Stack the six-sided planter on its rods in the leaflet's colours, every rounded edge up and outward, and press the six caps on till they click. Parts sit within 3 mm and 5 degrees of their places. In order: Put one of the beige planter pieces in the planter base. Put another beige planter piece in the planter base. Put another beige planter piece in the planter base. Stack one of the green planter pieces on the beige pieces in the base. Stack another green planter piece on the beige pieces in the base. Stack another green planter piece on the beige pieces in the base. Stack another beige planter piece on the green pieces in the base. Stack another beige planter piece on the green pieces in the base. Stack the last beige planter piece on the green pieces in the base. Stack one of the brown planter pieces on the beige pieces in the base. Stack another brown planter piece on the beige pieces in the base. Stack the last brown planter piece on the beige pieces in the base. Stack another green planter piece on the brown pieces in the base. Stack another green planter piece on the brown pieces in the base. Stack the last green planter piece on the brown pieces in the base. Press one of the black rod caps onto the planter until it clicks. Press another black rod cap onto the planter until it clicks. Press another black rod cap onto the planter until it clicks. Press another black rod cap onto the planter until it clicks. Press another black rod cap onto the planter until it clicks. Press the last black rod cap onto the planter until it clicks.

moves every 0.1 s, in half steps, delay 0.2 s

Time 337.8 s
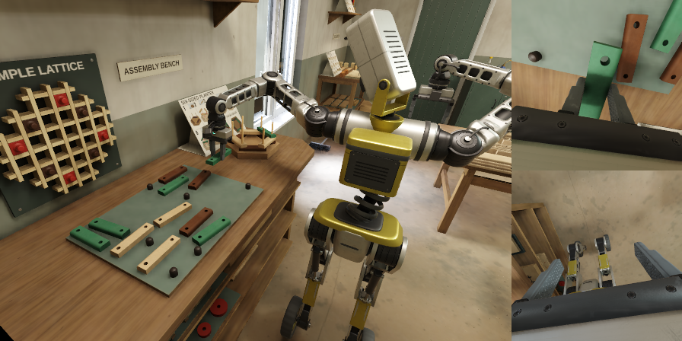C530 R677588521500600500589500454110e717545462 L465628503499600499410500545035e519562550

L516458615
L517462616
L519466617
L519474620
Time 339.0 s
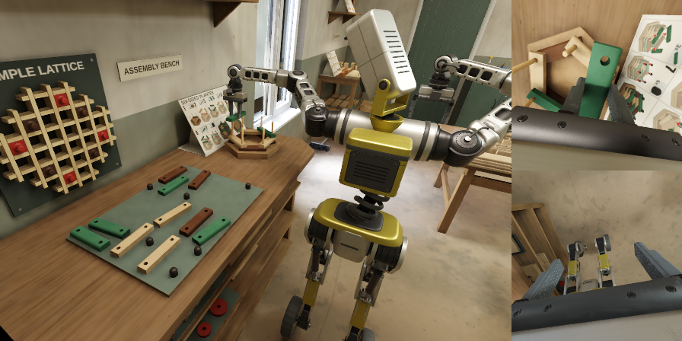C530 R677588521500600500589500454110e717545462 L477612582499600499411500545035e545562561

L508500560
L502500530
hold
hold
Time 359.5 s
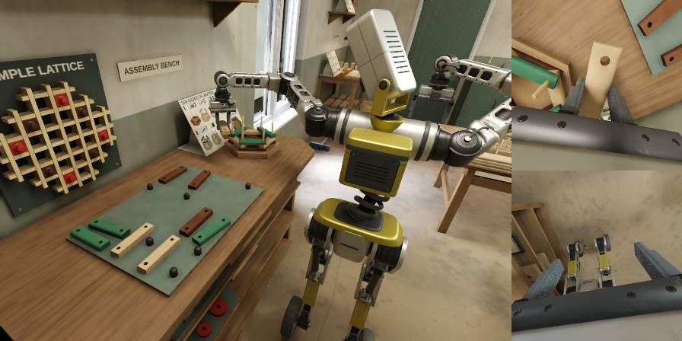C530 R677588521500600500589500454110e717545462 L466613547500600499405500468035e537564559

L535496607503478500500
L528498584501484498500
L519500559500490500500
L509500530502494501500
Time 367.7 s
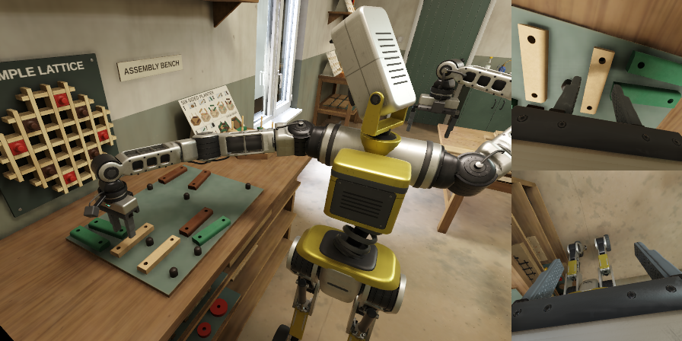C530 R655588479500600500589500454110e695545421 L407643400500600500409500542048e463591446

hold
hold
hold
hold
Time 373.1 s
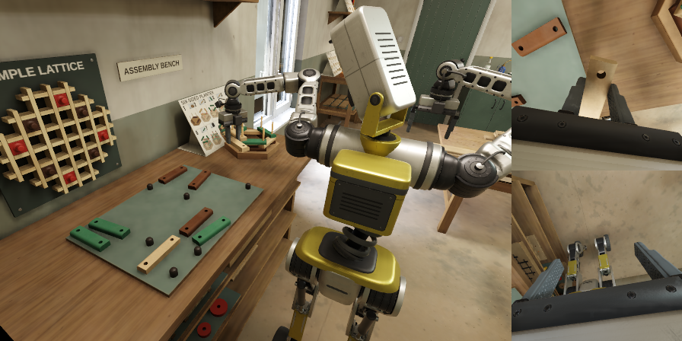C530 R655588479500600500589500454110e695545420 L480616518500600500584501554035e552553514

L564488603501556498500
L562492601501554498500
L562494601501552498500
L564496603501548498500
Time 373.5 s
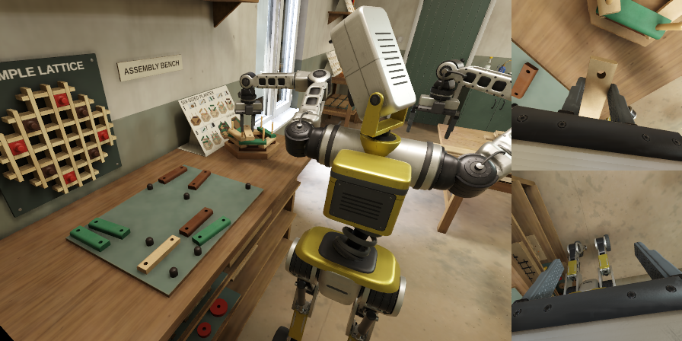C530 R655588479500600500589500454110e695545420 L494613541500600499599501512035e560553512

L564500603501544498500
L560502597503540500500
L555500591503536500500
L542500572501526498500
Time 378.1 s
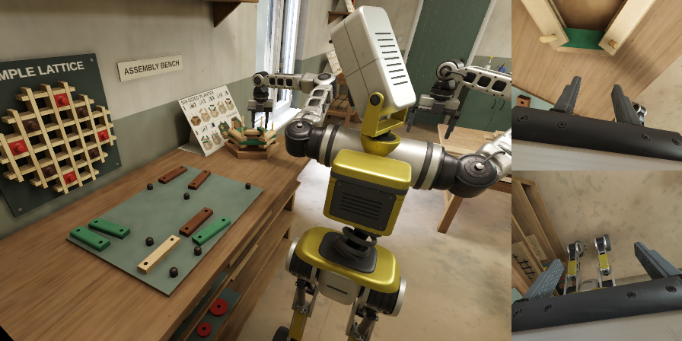C530 R655588479500600500589500454110e695545420 L505615550501600501600499495048e566556510

L448520386497442500500
L446522385497440500500
L446522385497438500500
L448522386499436502500
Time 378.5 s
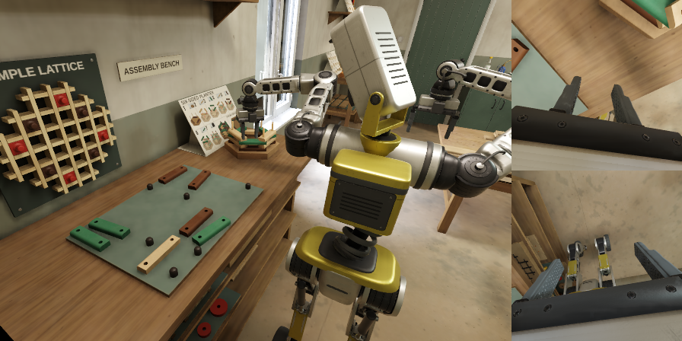C530 R655588479500600500589500454110e695545420 L494618525500600501593499536048e564554510

L446522388499436502500
L448520386498436499500
L448520386498436499500
L446520388499436502500
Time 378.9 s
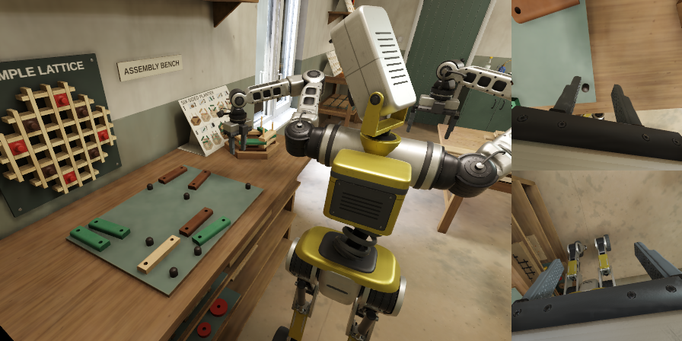C530 R655588479500600500589500454110e695545420 L483623500500600501566499575048e552554515

L446520388499436502500
L449520387500438500500
L449522387498438499500
L449520387497438500500
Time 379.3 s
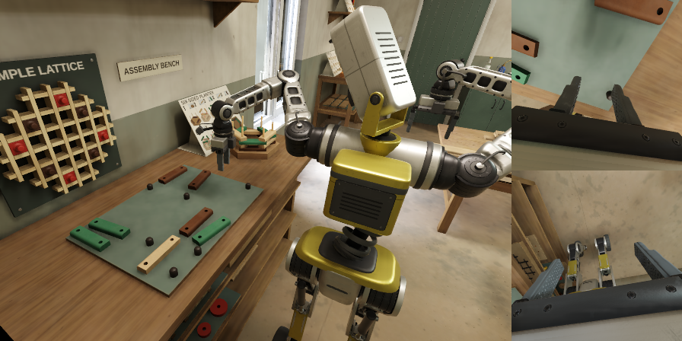C530 R655588479500600500589500454110e695545420 L471627475500600501522499598048e527556517

L449520387499440502500
L448520389499442502500
L446520388500444500500
L446520388500446500500
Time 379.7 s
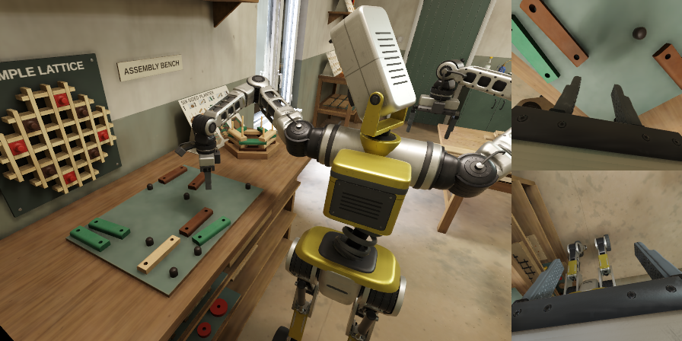C530 R655588479500600500589500454110e695545420 L460632450500600501475500597048e499561508

L449522387499448502500
L449520387499450502500
L448520389500452500500
L450520390500456500500
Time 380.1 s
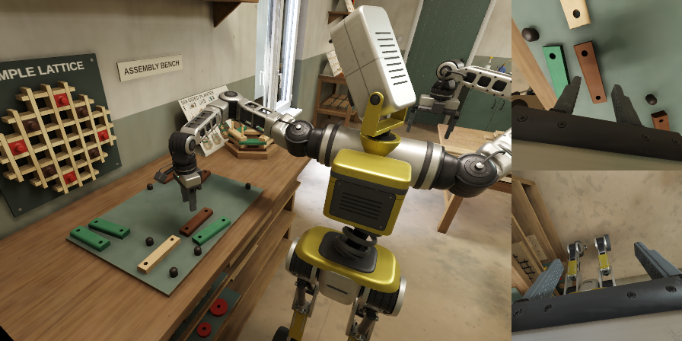C530 R655588479500600500589500454110e695545420 L449636425500600500438500578048e476573491

L451520394499462502500
L459516411499470502500
L467510435499480502500
L480506464500488503500
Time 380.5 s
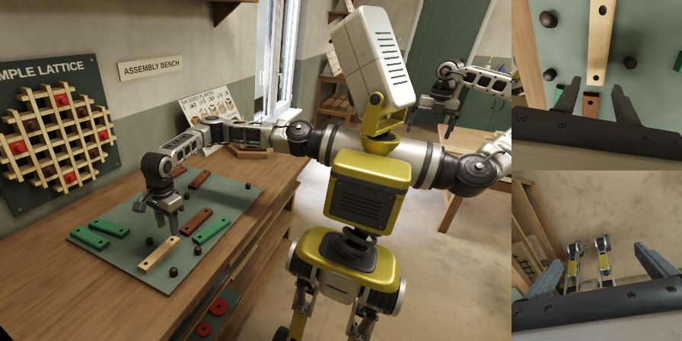C530 R655588479500600500589500454110e695545420 L438641400501600500415501553048e465588467

L492502488
hold
hold
hold
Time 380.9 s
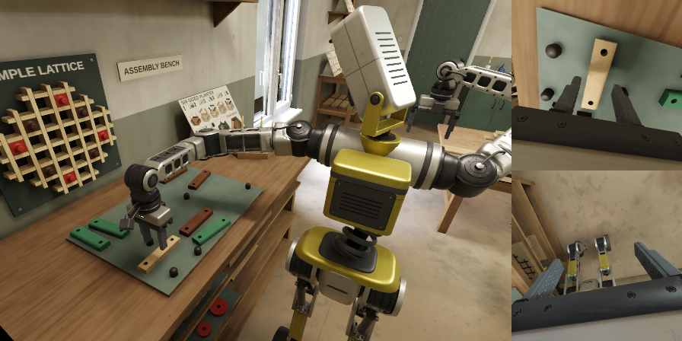C530 R655588479500600500589500454110e695545420 L434642391500600500410500543048e463592456

hold
L500520500
L498540499
L498548499
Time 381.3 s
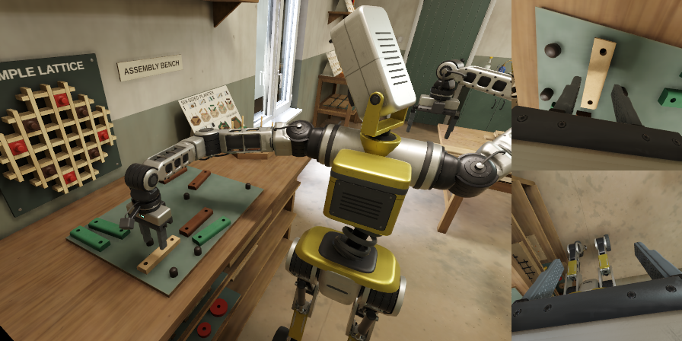C530 R655588479500600500589500454110e695545420 L434643391500600500410500544048e463592457

L500544500
L500534500
L500522500
L500510500
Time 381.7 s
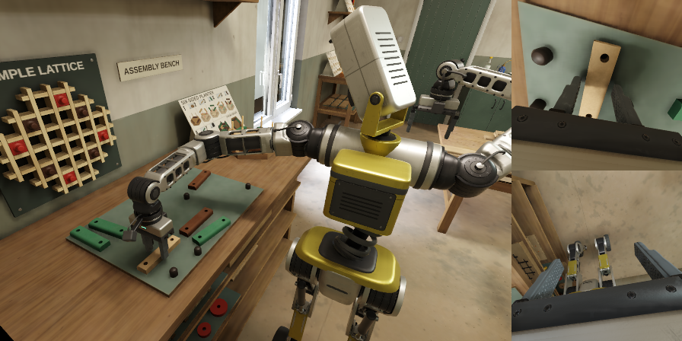C530 R655588479500600500589500454110e695545420 L434653391500600500410500544048e463594456

L500504500
hold
hold
L500500500498500499478
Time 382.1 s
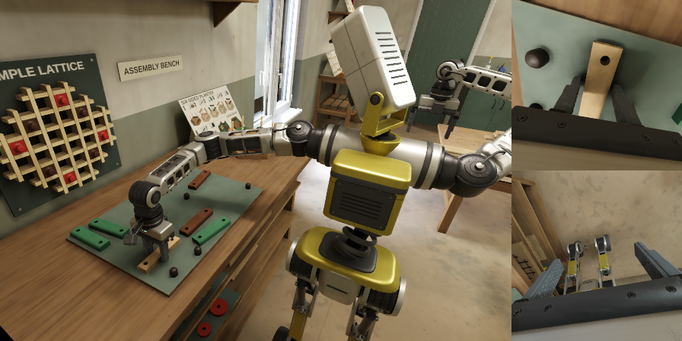C530 R655588479500600500589500454110e695545420 L433655391500600500410500544048e463595456

hold
hold
hold
hold
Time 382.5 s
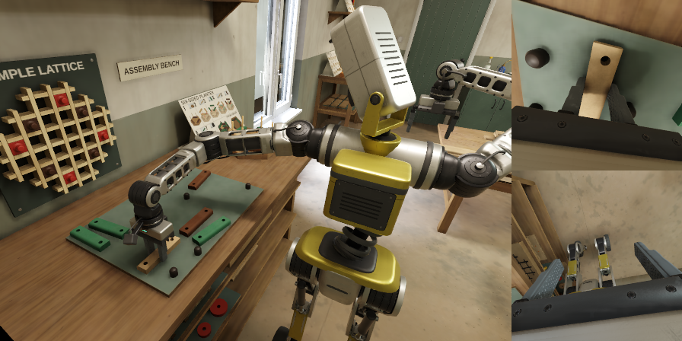C530 R655588479500600500589500454110e695545420 L433655391501600500410501544035e463595457

hold
L500470500
L501442506
L509426533
L519426566501502498500
L523444593501508498500
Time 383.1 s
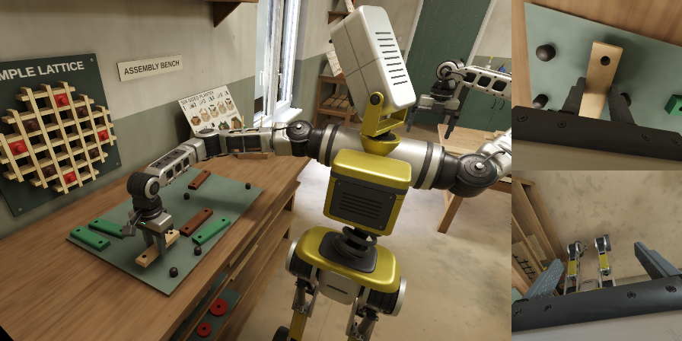C530 R655588479500600500589500454110e695545420 L434647392500600500410500544035e463593457

L526466608500514497500
L530478616500516497500
L531478617501516498500
L531478618501518498500
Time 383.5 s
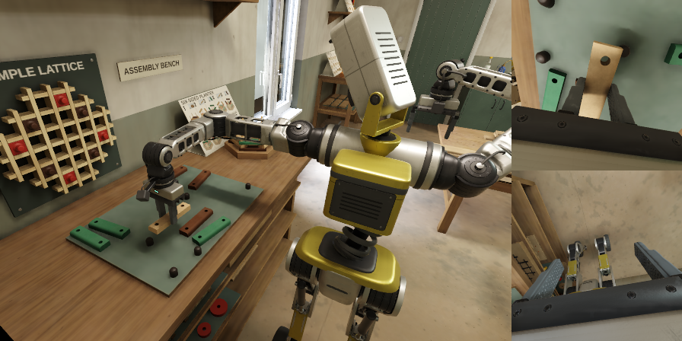C530 R655588479500600500589500454110e695545420 L439636413501600499413501550035e467583476

L530480616500520500500
L530480616500522500500
L530478616501522498500
L528478615501524498500
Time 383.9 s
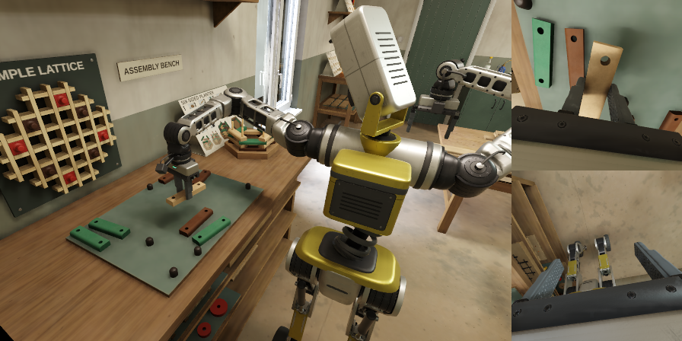C530 R655588479500600500589500454110e695545420 L446631439500600499421500562035e482568497

L528480615500524500500
L530480616500524500500
L530478616501524498500
L528478615501524498500e586498528
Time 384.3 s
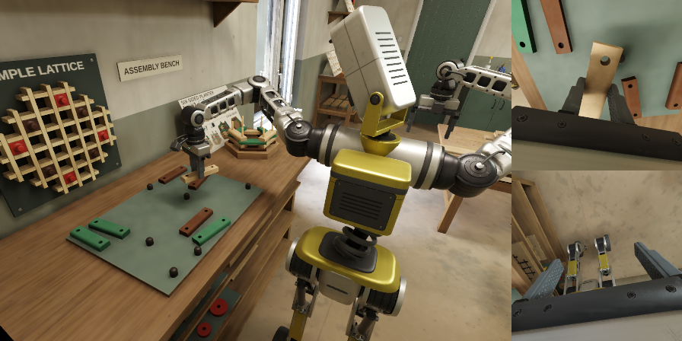C530 R655588479500600500589500454110e695545420 L452627464500600499434501575035e503560510

L528480615501524498500
L531480615501524498500
L530478616502524501500
L528480615502524501500
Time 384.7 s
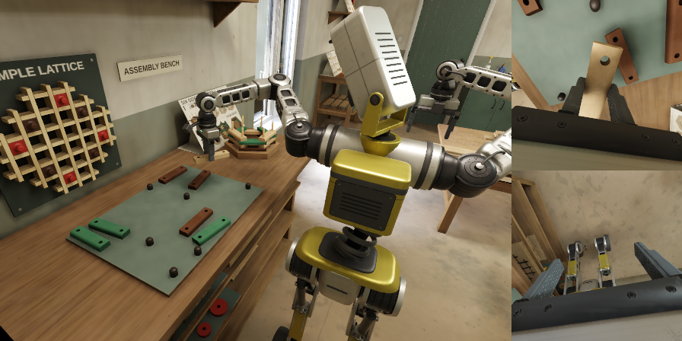C530 R655588479500600500589500454110e695545420 L458622490501600499449501586035e522559517

L528480615501524498500
L528480615501524498500
L528478615502522501500
L531480615502522501500
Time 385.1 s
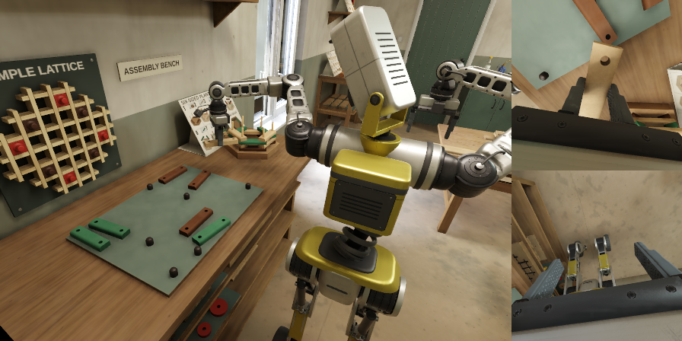C530 R655588479500600500589500454110e695545420 L465618516501600499466501594035e536559518

L531482615501522498500
L528484615501520498500
L527488614503518500500
L526494611502516501500
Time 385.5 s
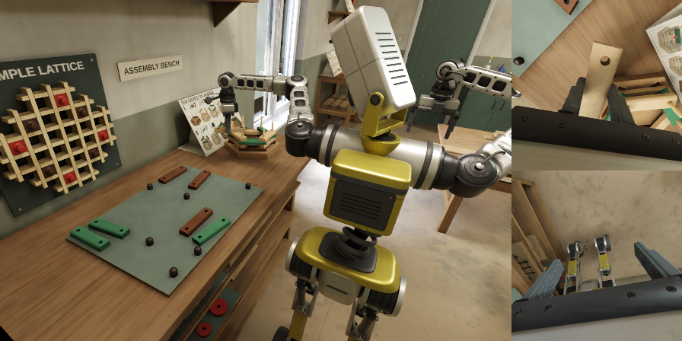C530 R655588479500600500589500454110e695545420 L471613541500600499482501598035e540560518

L526496605502514501500
L519498582503510500500
L512500556
L503500528501502498500
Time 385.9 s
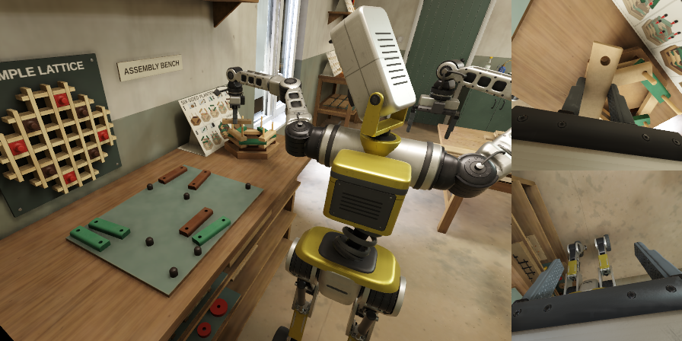C530 R655588479500600500589500454110e695545420 L478612565499600499494501600035e534563519

hold
hold
hold
B501500500
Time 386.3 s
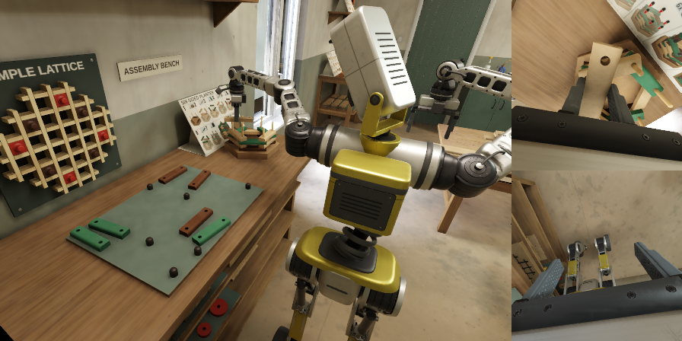C530 R655588479500600500589500454110e695545420 L478612570500600499495501600035e529564519

L500500500 B508500500
B521500500
B536500499
B547500499
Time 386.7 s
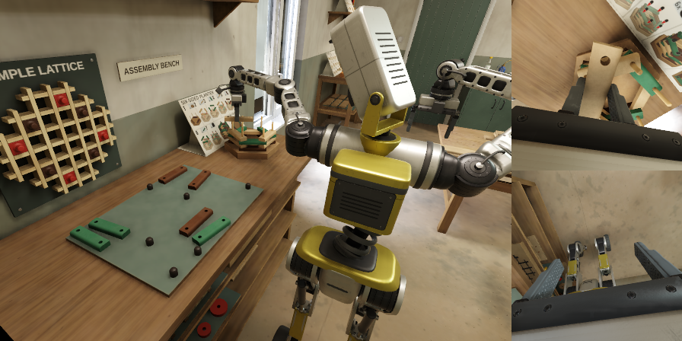C530 R655587480500600500589500454110e696545421 L479612572500600500495500600035e530564520

B555500499
B558500500
B557500500
B552500499
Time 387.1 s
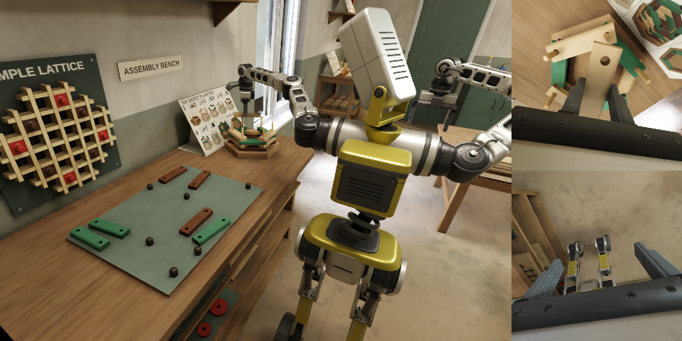C530 R666588500500600500589500454110e704545438 L490612591500600500495500600035e539564538

B544500499
B532500500
B517500500
hold
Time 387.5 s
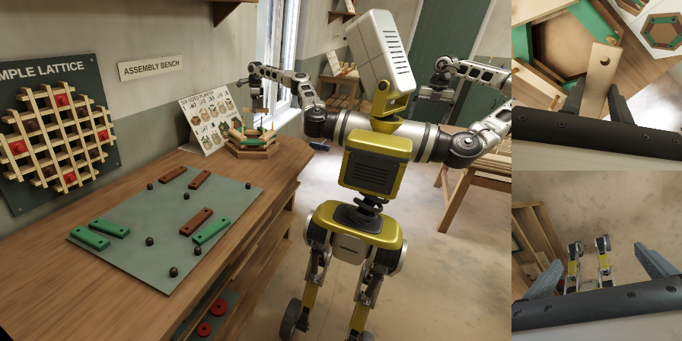C530 R676588519500600500589500454110e715545459 L500612611500600499496501600035e550564559

hold
hold
hold
hold
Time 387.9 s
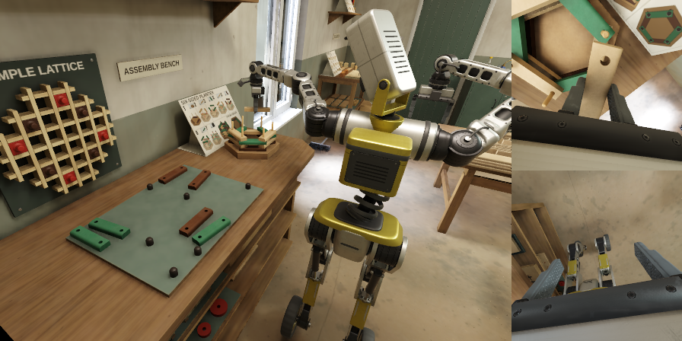C530 R677588521500600500589500454110e717545462 L501612613500600500496500600035e552564562

hold
hold
L484510498
L470520496498500499500
L468522495
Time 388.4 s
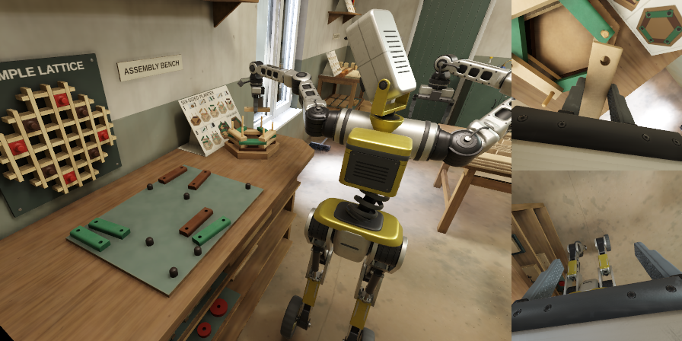C530 R677588521500600500589500454110e717545462 L501612613500600499496501600035e552564562

L478518495
L490516497
L496516499
L497514500
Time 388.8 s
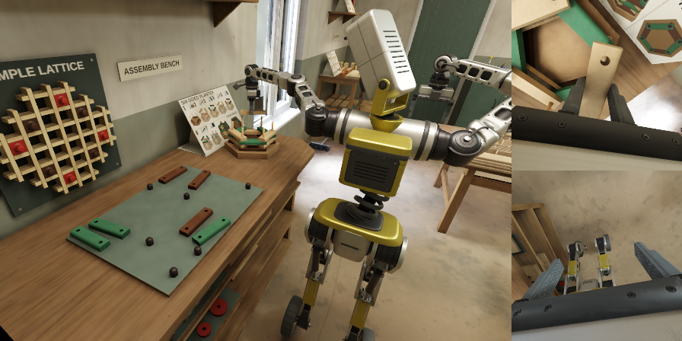C530 R677588521500600500589500454110e717545462 L495616612501600499496501600035e546567562

L500512500
L502510501
L502510501
L500506500
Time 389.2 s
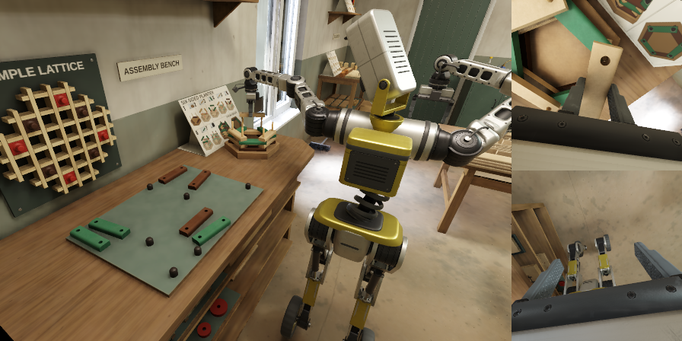C530 R677588521500600500589500454110e717545462 L495620612501600499496501600035e546568562

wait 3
L500500500
L501500498
hold
hold
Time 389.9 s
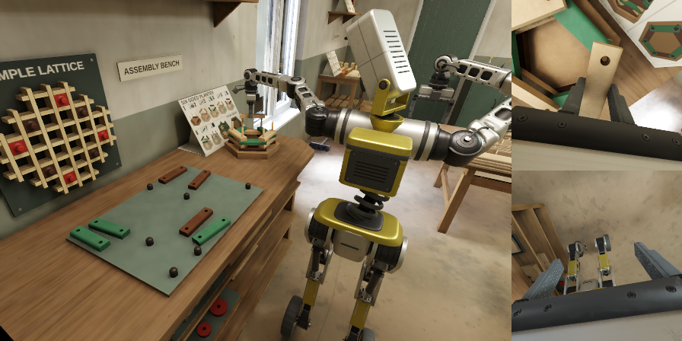C530 R677588521500600500589500454110e717545462 L495621612501600499496501600035e546569563

L498500499
hold
L498502499
L500516500
L501532498
L501540498
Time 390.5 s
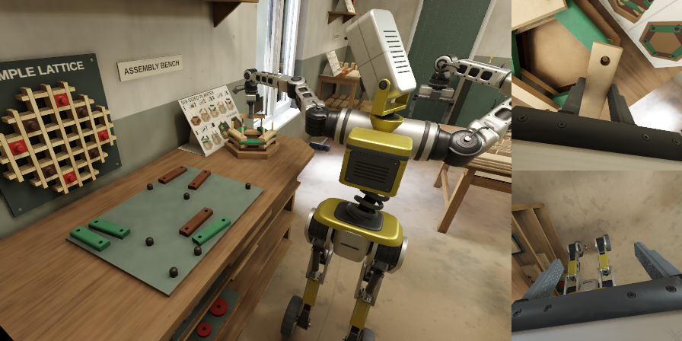C530 R677588521500600500589500454110e717545462 L495622612501600499495501600035e547569563

L500542500
L500540500
L500536500
L500526500
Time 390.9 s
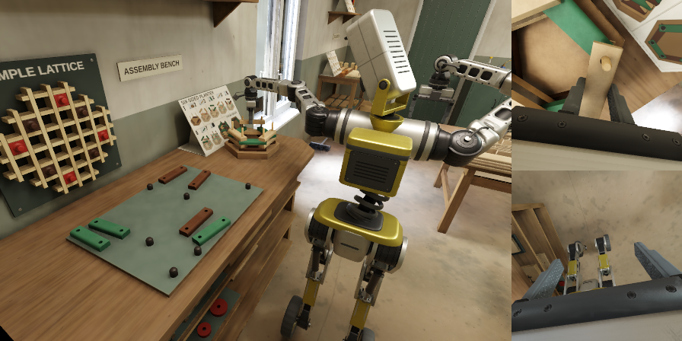C530 R677588521500600500589500454110e717545462 L495631612501600499495501600035e548573563

L498516499500500500513
hold
L500502500
hold
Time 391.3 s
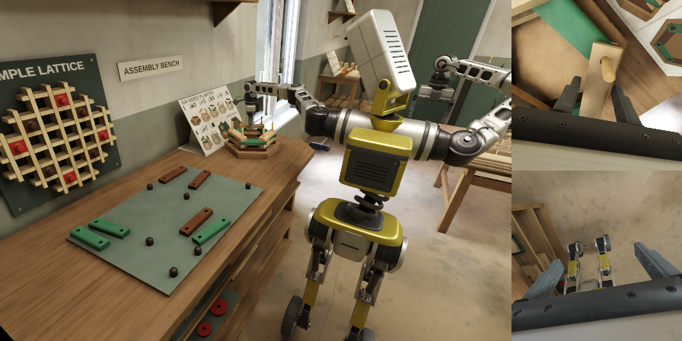C530 R677588521500600500589500454110e717545462 L495636612501600499496501600048e548576564

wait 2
L500468500
L500434497
L497408490
L490400477500498500500
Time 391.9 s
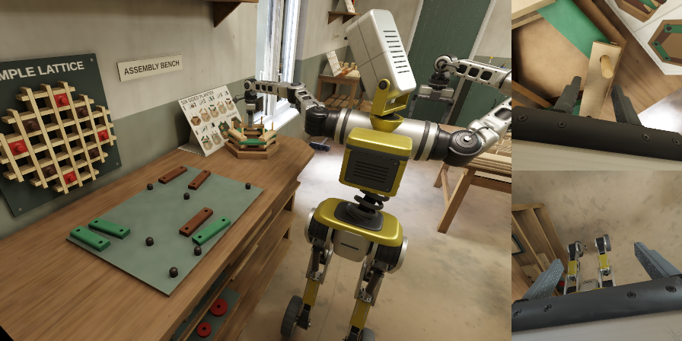C530 R677588521500600500589500454110e717545462 L495631612501600499496501600048e547575564

L473430440500490500500
L456470404500480500500
L450494386498474499500
L450500383497470500500
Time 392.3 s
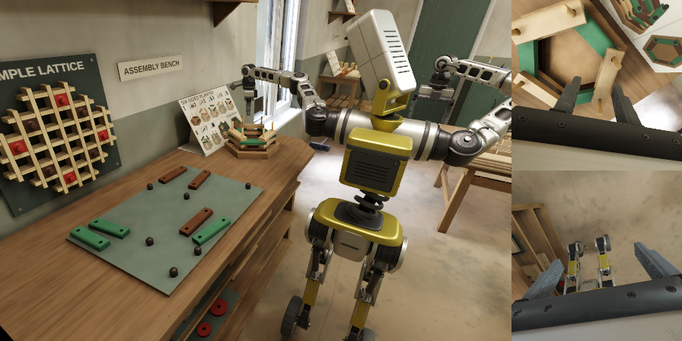C530 R677588521500600500589500454110e717545462 L491614602501600499490501599048e549564562

L448502382499466502500
L447504384499464502500
L447510384499462502500
L449518385499460502500
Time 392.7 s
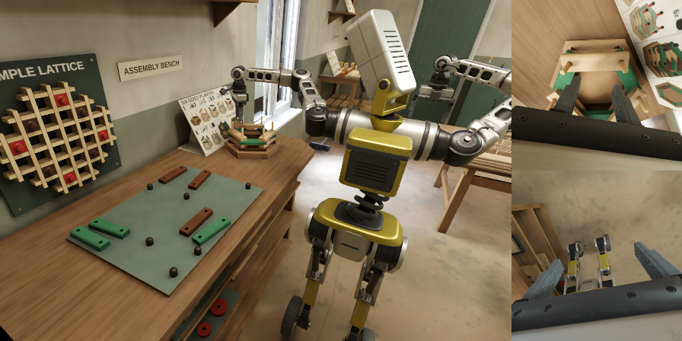C530 R677588521500600500589500454110e717545462 L479614577501600500467501594048e550561561

L450526386500460500500
L452532387500460500500
L452538390497460500500
L452544393497460500500
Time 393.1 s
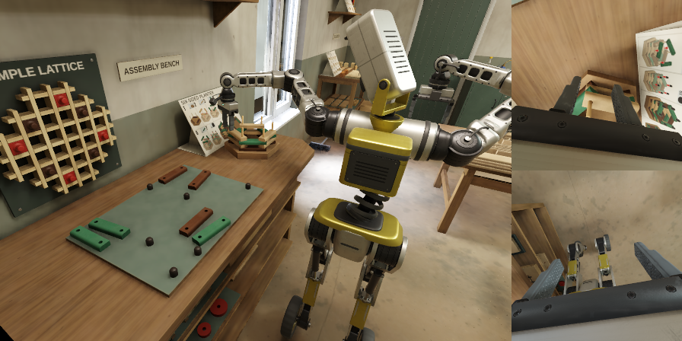C530 R677588521500600500589500454110e717545462 L468618551501600500440500580048e541561560

L452548393499460502500
L452548393500462503500
L452546393500464500500
L452546393500466500500
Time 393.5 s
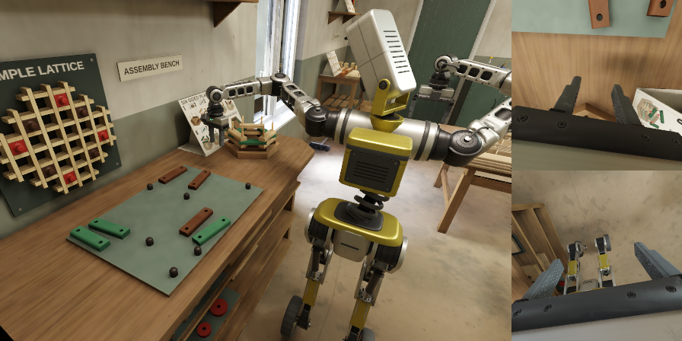C530 R677588521500600500589500454110e717545462 L458628527501600499419501558048e526565555

L454546397499470502500
L458542405499474502500
L466532424500482503500
L477522446500488503500
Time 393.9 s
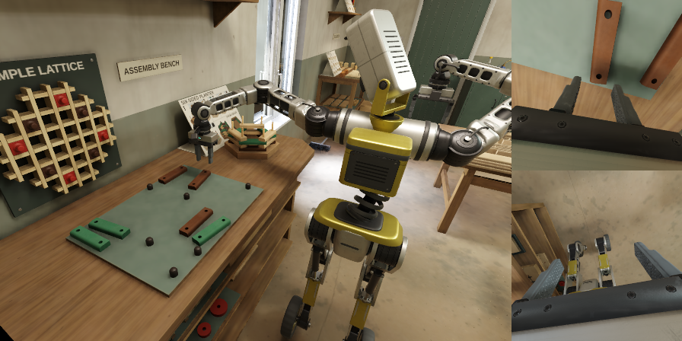C530 R677588521500600500589500454110e717545462 L448638504501600500407501536048e509570545

L488512473
hold
hold
hold
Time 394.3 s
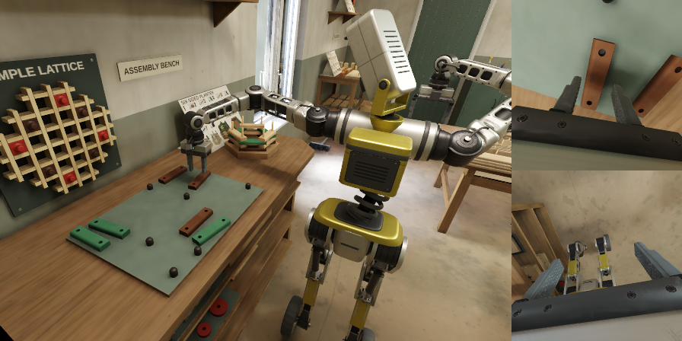C530 R677588521500600500589500454110e717545462 L443642494500600500404500529048e501575537

L502520501
L502540501500498500500
L502548501
L500544500
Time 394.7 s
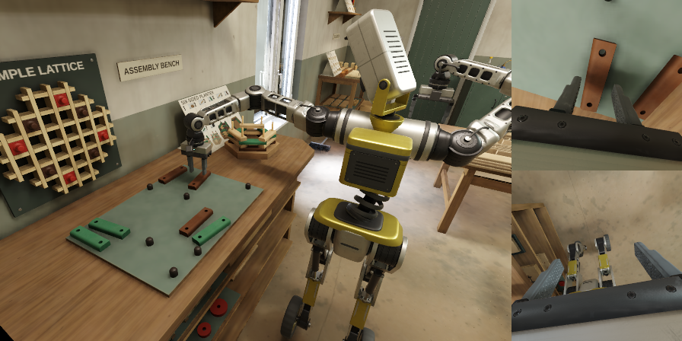C530 R677588521500600500589500454110e717545462 L444645494500600500404500529048e501575537

L500532500
L500522500
L500512500
hold
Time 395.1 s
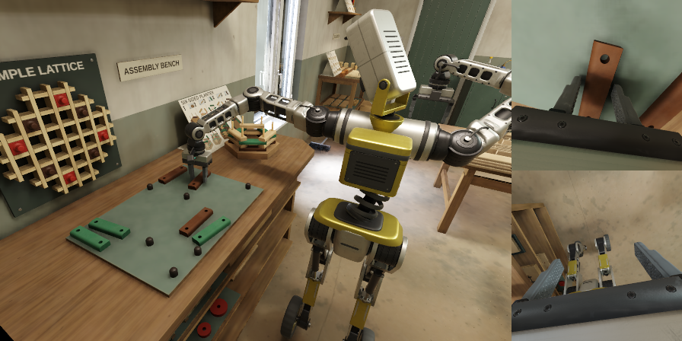C530 R677588521500600500589500454110e717545462 L444654494500600500404500528048e499576535

hold
hold
L500500500500500500478
hold
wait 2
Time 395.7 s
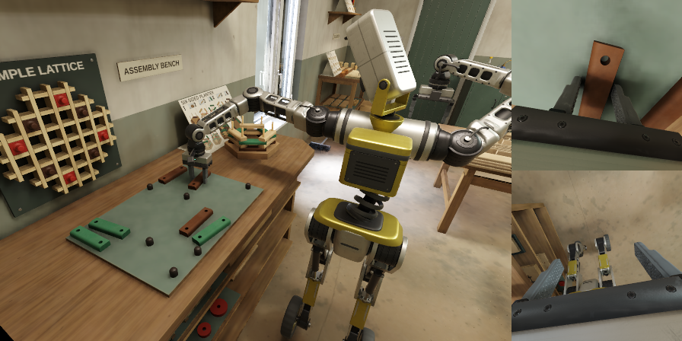C530 R677588521500600500589500454110e717545462 L444655494500600500404500528037e499576535

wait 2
L502468501
L503436505
L521416525500504500500
L543412549498510499500
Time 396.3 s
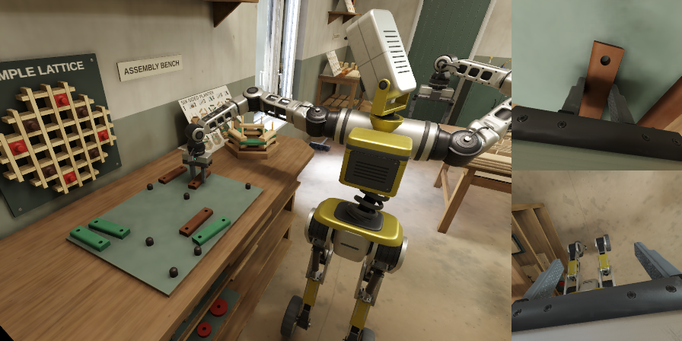C530 R677588521500600500589500454110e717545462 L444652494500600500404500528035e500576536

L558422572498522499500
L568436585501536498500
L573444589501546498500
L574446590498550499500e600474551
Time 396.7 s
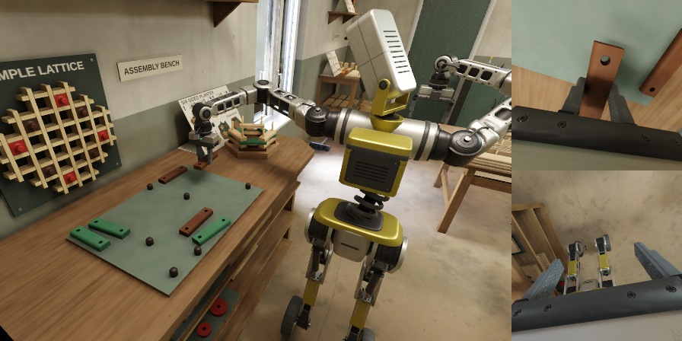C530 R677588521500600500589500454110e717545462 L452634504499600499407500537035e511569546

L574448590498554499500e602478543
L574450590500556497500e600478531
L576454591501558498500
L576460594501558498500
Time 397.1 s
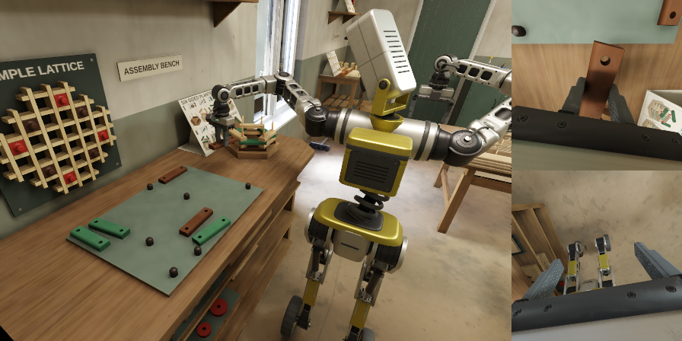C530 R677588521500600500589500454110e717545462 L468622524499600499427500568035e533563557

L579470596498556499500
L579480596498552499500
L578490595500546500500
L571496590501540498500
